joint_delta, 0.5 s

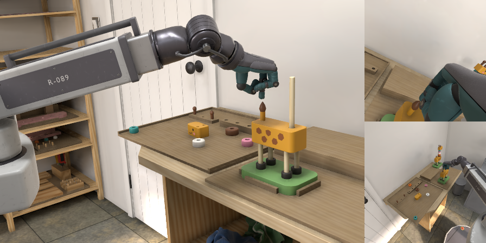R joints 25 102 28 29 -56 -27, 663 -173 213, 28 11 -95, 96 -3 28, 0, tips 22 45 80, 18 50 119, 6 37 87, -9 32 78, -19 32 71. Torso joints 623. Base. Camera 102 -1016 447, 37 89 -27, 91 -40 -6

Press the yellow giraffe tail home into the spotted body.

R500483497507516489500t500501500i500503501m500500500r500500500l501500500 B500500500
